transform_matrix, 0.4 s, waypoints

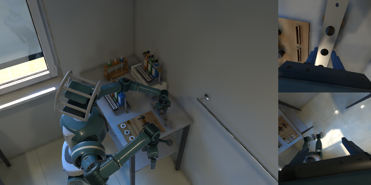R 362 -317 472, 0 0 -100, 0 -100 0, 110. L 593 299 30, 0 0 -100, 96 27 0, 44. Base. Camera 186 -981 1640, 12 68 -72, 99 -16 1
right matrix: 1.000 0.000 -0.001 0.362 0.000 -1.000 0.000 -0.317 -0.001 0.000 -1.000 0.472; gripper: 0.110
left matrix: -0.271 0.962 -0.005 0.593 0.962 0.271 0.002 0.299 0.003 -0.004 -1.000 0.030; gripper: 0.044
base: 0.000 0.000 0.000

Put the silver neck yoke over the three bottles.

right matrix: 1.000 0.000 0.000 0.362 0.000 -1.000 0.000 -0.316 0.000 0.000 -1.000 0.472
left matrix: -0.295 0.954 0.057 0.495 0.956 0.294 0.017 0.364 -0.001 0.060 -0.998 0.118; gripper: 0.036
